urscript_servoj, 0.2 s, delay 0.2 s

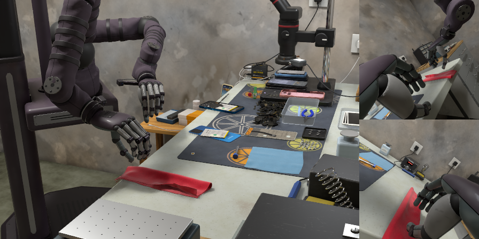R joints 69 15 -42 120 108 66 -139, 123 -677 58, 34 -28 -90, 59 -68 44, 36, tips 15 17 139, 21 68 140, 4 68 140, -12 69 136, -27 71 120. L joints -8 90 64 105 23 -12 -107, 225 -434 75, -17 -65 -74, 9 74 -67, 30, tips 15 -20 140, 21 -65 141, 4 -65 141, -13 -65 136, -27 -68 121. Torso joints 431. Camera -153 -1778 564, 32 88 -34, 94 -35 -3
servoj([1.1970, 0.2676, -0.7399, 2.0925, 1.8902, 1.1574, -2.4286]) # right
rq_move(175) # right
set_thumb([0.015, 0.017, 0.139]) # right
set_index([0.021, 0.068, 0.140]) # right
set_middle([0.004, 0.068, 0.140]) # right
set_ring([-0.012, 0.069, 0.136]) # right
set_little([-0.027, 0.071, 0.120]) # right
servoj([-0.1322, 1.5715, 1.1226, 1.8397, 0.4099, -0.2125, -1.8680]) # left
rq_move(189) # left
set_thumb([0.015, -0.020, 0.140]) # left
set_index([0.021, -0.065, 0.141]) # left
set_middle([0.004, -0.065, 0.141]) # left
set_ring([-0.013, -0.065, 0.136]) # left
set_little([-0.027, -0.068, 0.121]) # left
set_torso([0.431])

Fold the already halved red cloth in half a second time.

servoj([0.9769, 0.3244, -0.6860, 1.7234, 1.4683, 0.7765, -1.7258]) # right
set_thumb([0.015, -0.021, 0.140]) # left
